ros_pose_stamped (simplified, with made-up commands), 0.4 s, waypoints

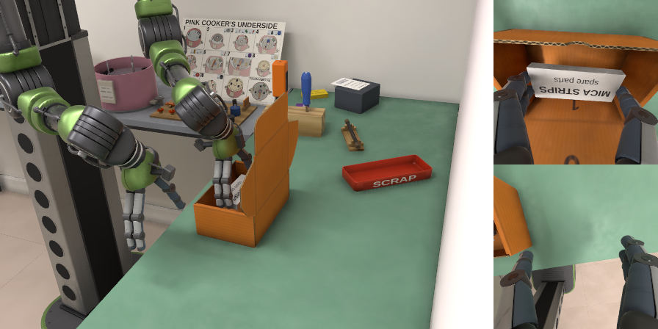R 489 -272 123, 21 1 -98, 7 -100 0, 126, tips 0 -76 146, 12 74 147, -12 74 147. L 524 -27 79, 21 1 -98, -7 100 0, 125, tips 0 71 146, 12 -71 147, -12 -70 147. Base. Camera 1090 -875 696, -47 74 -48, 86 51 -5
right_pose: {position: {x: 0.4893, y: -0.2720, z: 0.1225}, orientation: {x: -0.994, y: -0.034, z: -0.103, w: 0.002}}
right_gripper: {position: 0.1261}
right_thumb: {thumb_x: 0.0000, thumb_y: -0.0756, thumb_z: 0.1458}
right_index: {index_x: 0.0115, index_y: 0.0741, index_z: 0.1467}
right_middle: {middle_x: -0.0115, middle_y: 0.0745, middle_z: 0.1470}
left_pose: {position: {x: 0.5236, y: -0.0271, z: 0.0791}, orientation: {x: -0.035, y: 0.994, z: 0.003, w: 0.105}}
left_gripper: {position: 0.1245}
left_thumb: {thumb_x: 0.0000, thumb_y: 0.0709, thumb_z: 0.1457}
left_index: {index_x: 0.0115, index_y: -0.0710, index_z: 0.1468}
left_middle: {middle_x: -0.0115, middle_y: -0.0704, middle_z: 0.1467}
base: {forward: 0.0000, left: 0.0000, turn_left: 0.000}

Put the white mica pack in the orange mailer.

right_pose: {position: {x: 0.4895, y: -0.2722, z: 0.1224}, orientation: {x: -0.994, y: -0.034, z: -0.103, w: 0.002}}
right_index: {index_x: 0.0115, index_y: 0.0740, index_z: 0.1467}
right_middle: {middle_x: -0.0115, middle_y: 0.0744, middle_z: 0.1470}
left_pose: {position: {x: 0.5248, y: -0.0271, z: 0.0241}, orientation: {x: -0.035, y: 0.994, z: 0.002, w: 0.106}}
left_gripper: {position: 0.1097}
left_thumb: {thumb_x: 0.0000, thumb_y: 0.0613, thumb_z: 0.1486}
left_index: {index_x: 0.0115, index_y: -0.0637, index_z: 0.1492}
left_middle: {middle_x: -0.0115, middle_y: -0.0606, middle_z: 0.1495}
